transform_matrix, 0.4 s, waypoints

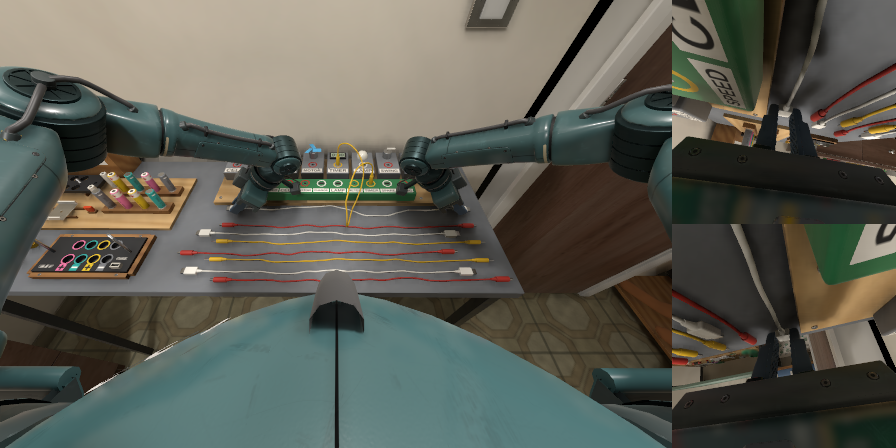R 507 -308 24, 0 -70 -71, 100 -2 2, 16. L 509 250 24, 1 69 -72, -100 -1 -2, 16. Base. Head 0 52. Camera 105 0 465, 62 0 -79, 0 -100 0
right matrix: 0.028 1.000 0.002 0.507 0.714 -0.019 -0.700 -0.308 -0.699 0.021 -0.714 0.024; gripper: 0.016
left matrix: 0.021 -1.000 0.007 0.509 -0.722 -0.010 0.691 0.250 -0.691 -0.019 -0.722 0.024; gripper: 0.016
base: 0.000 0.000 0.000
head: 0.002 0.906

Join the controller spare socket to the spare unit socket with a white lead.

right matrix: 0.419 0.906 0.067 0.533 0.812 -0.340 -0.474 -0.308 -0.406 0.253 -0.878 0.082; gripper: 0.001
left matrix: 0.398 -0.915 0.064 0.499 -0.823 -0.325 0.466 0.170 -0.406 -0.238 -0.882 0.078; gripper: 0.000
